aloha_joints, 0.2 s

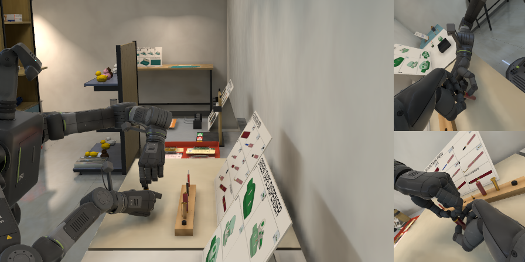R joints 51 42 -60 125 -160 35 -62, 471 27 50, 5 95 -29, 100 -6 -3, 2, tips 18 34 106, 18 58 107, 7 45 63, -10 43 56, -22 41 51. L joints 103 32 -84 95 115 -66 -36, 474 14 84, -2 -1 -100, 10 100 -2, 1, tips 19 -34 106, 19 -57 107, 6 -43 69, -10 -40 61, -21 -40 55. Torso joints 175. Base. Camera 673 -1421 582, -3 98 -22, 100 3 -1
[1.793, 0.552, -1.473, 1.650, 2.008, -1.146, -0.621, 0.01, 0.019, -0.034, 0.106, 0.019, -0.057, 0.107, 0.006, -0.043, 0.069, -0.010, -0.040, 0.061, -0.021, -0.040, 0.055, 0.884, 0.726, -1.043, 2.177, -2.791, 0.612, -1.081, 0.03, 0.018, 0.034, 0.106, 0.018, 0.058, 0.107, 0.007, 0.045, 0.063, -0.010, 0.043, 0.056, -0.022, 0.041, 0.051, 0.175, 0.000, 0.000, 0.000]

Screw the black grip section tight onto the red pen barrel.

[1.778, 0.507, -1.457, 1.567, 2.090, -1.241, -0.830, 0.00, 0.018, -0.037, 0.104, 0.020, -0.052, 0.105, 0.006, -0.043, 0.066, -0.010, -0.040, 0.059, -0.021, -0.039, 0.054, 0.878, 0.725, -1.044, 2.175, -2.793, 0.612, -1.080, 0.00, 0.020, 0.054, 0.096, 0.023, 0.038, 0.092, 0.007, 0.045, 0.063, -0.011, 0.042, 0.056, -0.021, 0.041, 0.051, 0.175, 0.000, 0.000, 0.000]
